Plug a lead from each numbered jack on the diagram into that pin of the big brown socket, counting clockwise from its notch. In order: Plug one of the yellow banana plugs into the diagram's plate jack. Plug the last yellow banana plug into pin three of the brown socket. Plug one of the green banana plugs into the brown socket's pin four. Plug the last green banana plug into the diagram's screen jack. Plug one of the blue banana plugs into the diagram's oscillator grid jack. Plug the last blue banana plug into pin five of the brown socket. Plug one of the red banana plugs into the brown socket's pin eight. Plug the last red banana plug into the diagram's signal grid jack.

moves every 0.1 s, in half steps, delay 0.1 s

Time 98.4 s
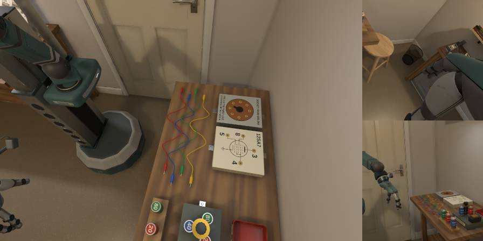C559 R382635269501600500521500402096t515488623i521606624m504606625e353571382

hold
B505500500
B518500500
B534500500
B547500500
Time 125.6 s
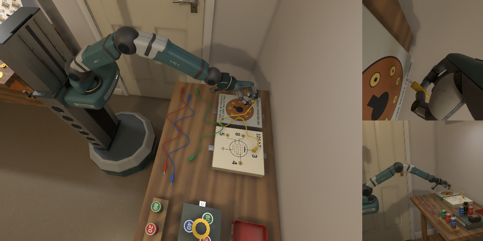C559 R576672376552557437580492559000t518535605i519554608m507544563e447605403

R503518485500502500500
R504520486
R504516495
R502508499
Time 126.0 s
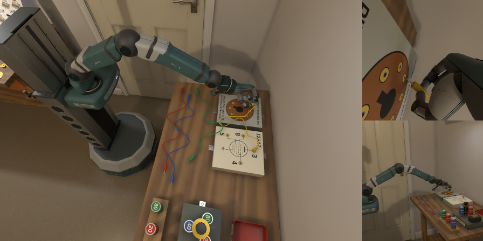C559 R577675374552557436581492558000t518535605i519554608m507544563e448607402

R497506499
R494504501
R494506501
R493502499
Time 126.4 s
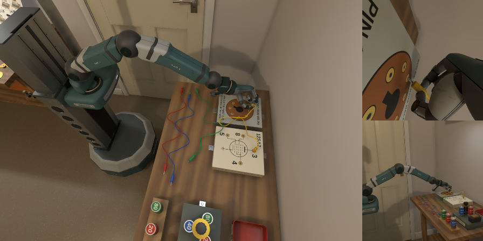C559 R576676374552557436581492558000t518535605i519554608m507544563e448607402

R493502499
R496504505
R500504509501498502500
R496502514506500506500
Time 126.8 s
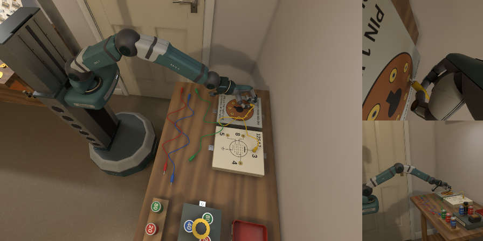C559 R575676374552557436581492558000t519535605i519555609m507544563e448606402

R490502519510502510500
R486502521513504511500
R488502520515504510500
R492504515515506510500
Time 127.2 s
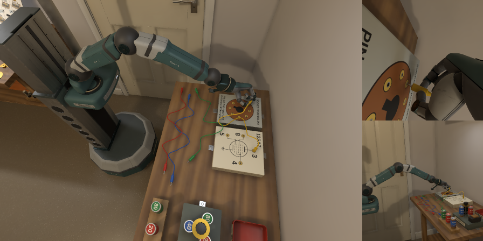C559 R574675377548564439582492557000t518536606i519555609m507544563e447605403

R495504512515506510500
Rt502521487i505478484m500501500
R496506505504502503500
hold
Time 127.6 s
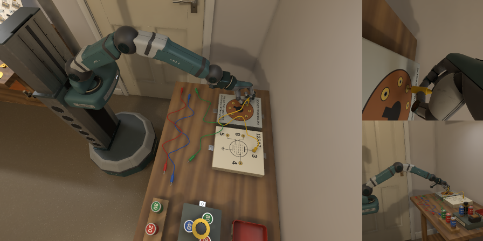C559 R573675379542571444585492553000t517535606i518555609m507544563e447604404

R497504504
Rt504523484i506476480
R499508498t505525483i507474479
R502512495t505525482i506474478
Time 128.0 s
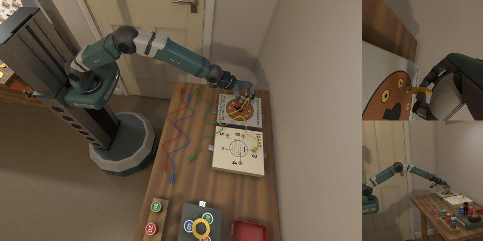C559 R573676379542572444585492552000t516535606i518555610m507545563e447604404

R501514493
R499516494
R495514496
R495516498501500502500
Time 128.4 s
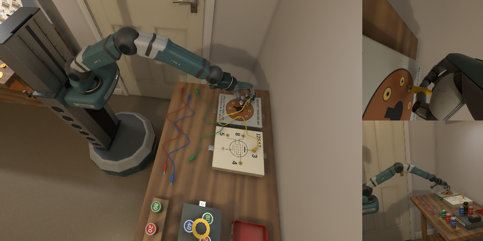C559 R573676378541571444585492552000t516535606i519555609m507545563e448605403

R494520501
R495522503
R497524504
R501528502
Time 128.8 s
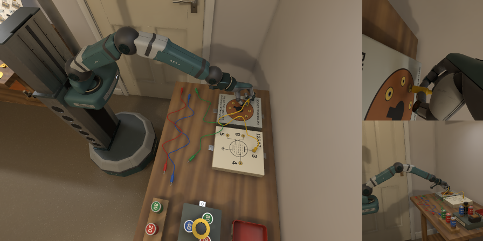C559 R573677378542571444585491552000t516536606i518555609m507545563e448605403

R502530499
R501530497
R498530496
R497522495
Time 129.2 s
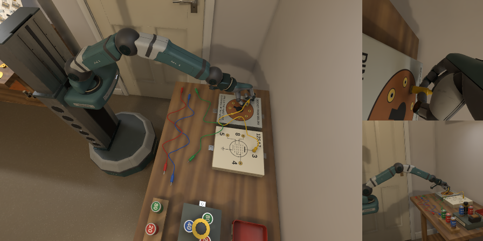C559 R573678378541572444585491552000t515536606i519555609m507545563e448607403

R494522494
R491522496
R493522499
R494522501
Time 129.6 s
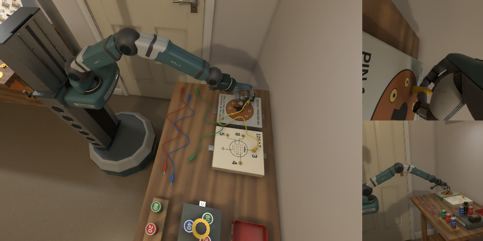C559 R573678378542571444585491552000t515536606i519555609m507545563e448606403

hold
R497522499
hold
hold
R499514498t506524484i506474480
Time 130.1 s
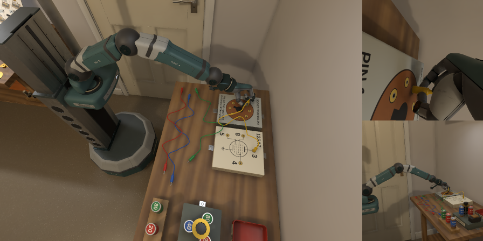C559 R573678378542571444585491552000t515536606i519555609m507545563e448606403

R501506497t504515494i503484490m500499502
R500500500t501495505i499507503m499499506
R497494504t499480508i497526506m499499510
R493486508t498475507i496530506m499500510
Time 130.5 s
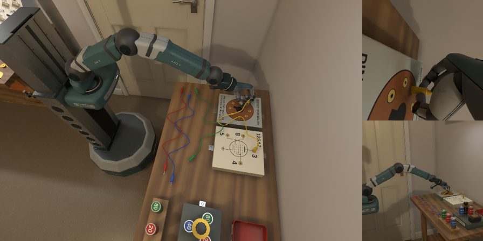C559 R573678379541572444585492552003t516533609i518558611m506544567e448606403

R490474512m500500508
R485456515505502502500t500490500i499508500
R476442519514506504500t500497500m501500500
R461430528522512507500i500499500m500500499
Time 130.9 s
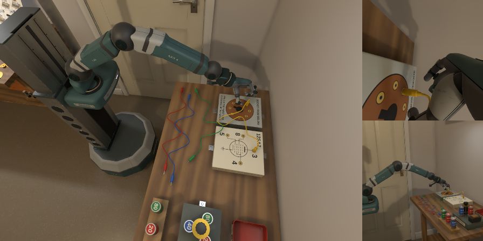C559 R570671381540574446586491551039t515510614i515584615m506543576e445601404

R445430536527516508500t501500500i500499500m500500498
R427446541530516509500t501500500
R417470544531518511500
R410498544529518512500
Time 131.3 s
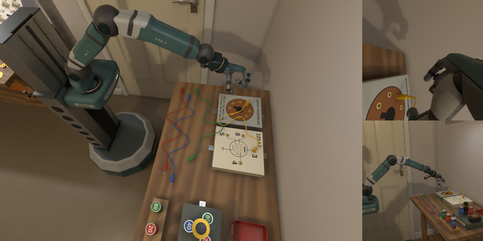C559 R557659390530585458591487539039t515510614i515583615m506543574e435588407

R408518540529518512500
R411536537529520512500
R415546536527520513500
R416554534527520513500
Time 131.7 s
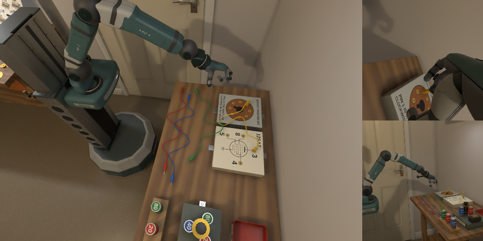C559 R537664399518595473597488523039t515510614i515583615m506543574e423577410

R419558532526522511500
R420562529524522512500
R425560529523522513500
R442546522519518510500
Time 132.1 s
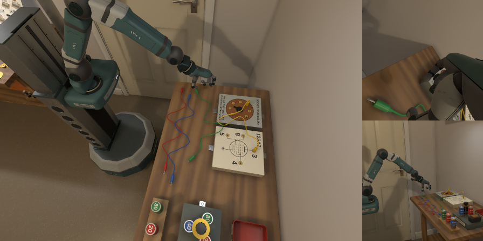C559 R519676406508599489600493505039t515510614i515583615m506543574e417573412

R459530517513512507500
R480516509
hold
hold
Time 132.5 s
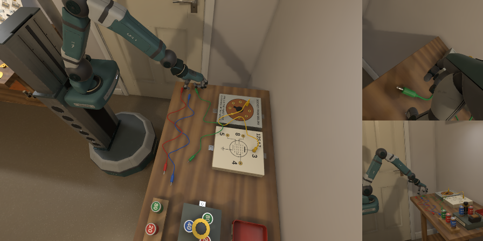C559 R512682409503600497600497497039t515510614i515583615m506543574e415572412

hold
R503506501t501505493i501495493
R507512501
R510516502t500505494i500496494
R509516500t500504497i500496498
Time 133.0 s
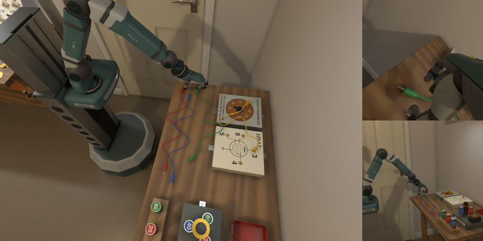C559 R513683409503600497600497497032t516514609i516579610m506543574e416573412

R504516500t500505499i500496499
R502514499t501505499i501495499
R500514500t501505500i501495500
R498514501i501495500
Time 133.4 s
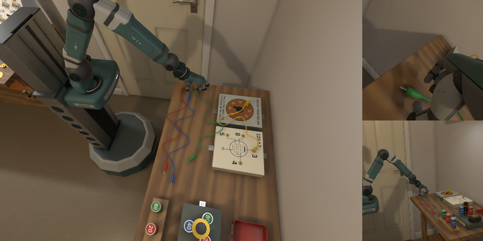C559 R514687409503600497600497498025t516519607i516574608m506543574e419574412

R498514501i500495500
R500512500t500501500i500495500
R500512500t500501500i500495500
R500514500t500503500i500495500
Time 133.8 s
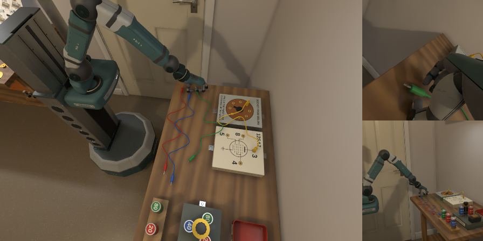C559 R514690409503600497600497498018t517523607i517568608m506543574e421576412

Rt500504500i500495500
Rt501504500i501495500
Rt501504500i501495500
Rt501504500i501495500
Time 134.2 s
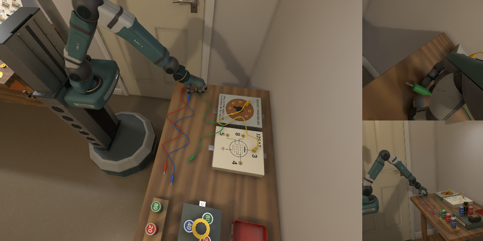C559 R514691410503600497600497498012t517526606i518562608m506543574e422576412

Rt500499500i500495500
R502500499i500495500
Ri500495500
Ri501495500
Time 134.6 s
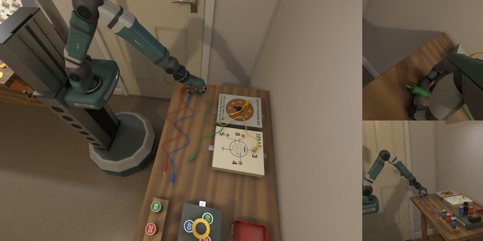C559 R514691410503600497600497498007t517528606i519556608m506543574e422576412

Rt500504499i500497498
Rt501513496i502491494m500500498
Rt502520492i503485489m500500497
Rt502519491i504483488m500500497
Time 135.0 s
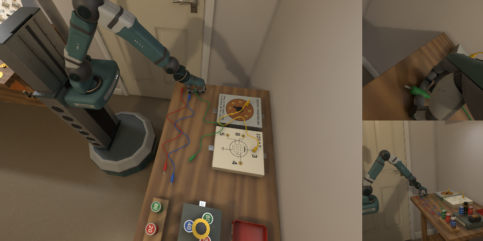C559 R514691409503600497600497498003t518530606i519552607m506543573e422576412

Rt502519490i504480486m500500497
Rm500500497
R500498500m500500497
R500488500m500500497
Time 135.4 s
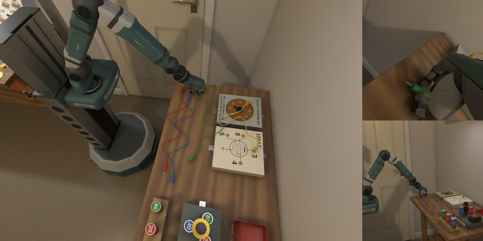C559 R514691409503600497600497498000t518534606i519553608m506543569e422576412

R502476499i505479483m500500497
R508456494497498499500
R520440487493492495500m500500497
R537432476485486492500
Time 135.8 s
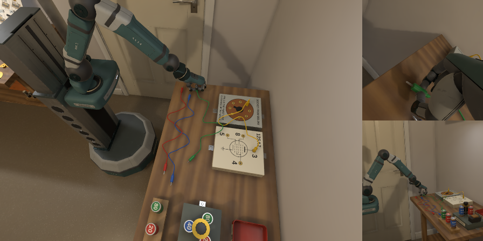C559 R515686409504600496600496498000t518534606i519554609m507544566e419574412

R553428467480482488500
R563432462477482487500i505479484m500501499
R568436457476482488500
R571442455476482488500
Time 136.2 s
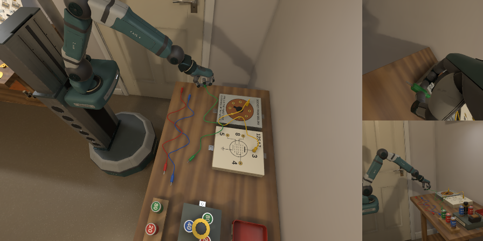C559 R525671402512598483599490511000t518534606i519554609m507544564e417573411

R571446455476484488500
R574450451474484489500
R577456450473484487500
R580466450473484487500
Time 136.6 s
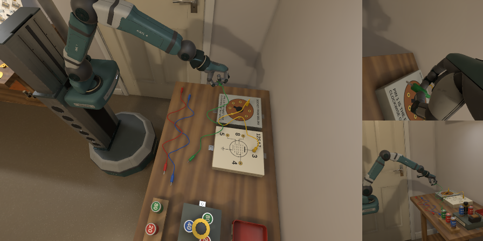C559 R541659392523592468596486526000t518534606i519554609m507544563e423577409

R582474449471486488500
R583488447471486488500t501516491i505479483
R584504446471486488500
R580528450469486489500
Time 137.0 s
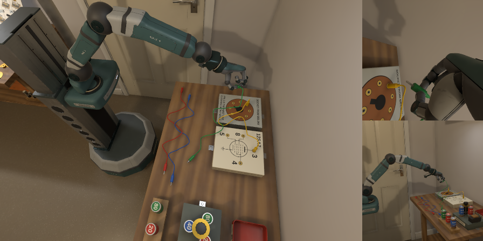C559 R559653380534581453591485539000t518534606i519554609m507544563e433586405

R571550455469488489500
R554568464472488490500
R537576476473488492500
R523568488478490493500
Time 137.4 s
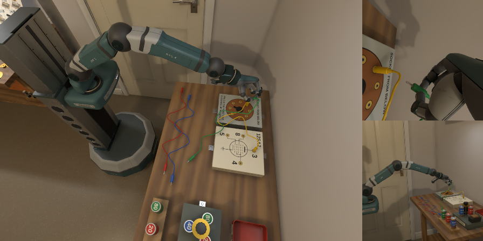C559 R575661370544567440586489550000t518534606i519554609m507544563e445601401

R512550493486494494500
R505526497491496496500
R500510500
hold
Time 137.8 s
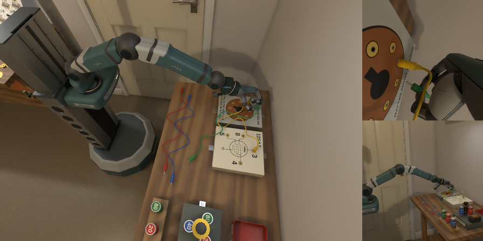C559 R578672368549558435582492556000t518534606i519554609m507544563e449609400

hold
R502508495
R505516488502502499500
R506518490
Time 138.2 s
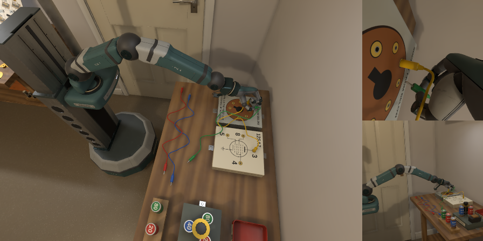C559 R578673368550557435582492556000t518534606i519554609m507544563e449609400

R504514495t502519488i505478483
R499508498
R496506500
R494506501
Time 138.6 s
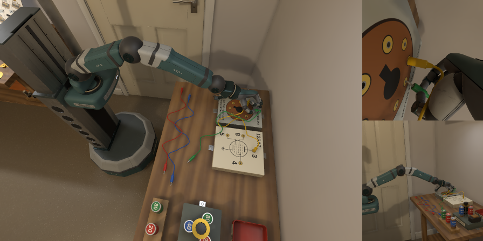C559 R579675366549558435583492555000t518535606i519554609m507544563e450612399

R496504500
R495502498
R494502501
R497502504
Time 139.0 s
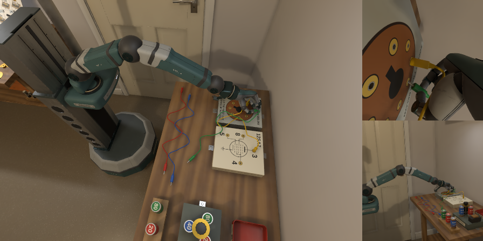C559 R578676366549558435583492555000t518535606i519554609m507544563e450611399

R499504507
R495502512505500504500
R489500517511502508500
R487502518515504510500
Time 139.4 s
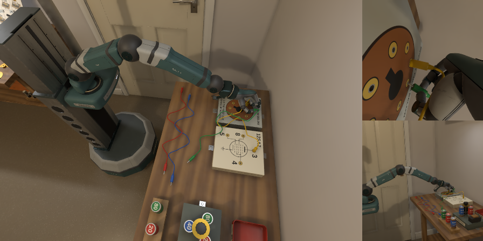C559 R577676367549559435583492555000t517535606i519554609m507544563e449610400

R486502517515506510500
R490504510515506510500t505520487
R493504508515506510500
R495506507511504508500
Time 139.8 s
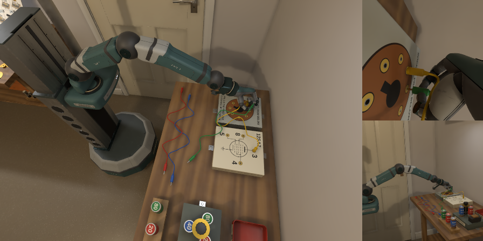C559 R575676370541569441586492550000t515535607i519554609m507544563e449608400

hold
Ri506476481
hold
R496506505500500500500t506523484i506475479
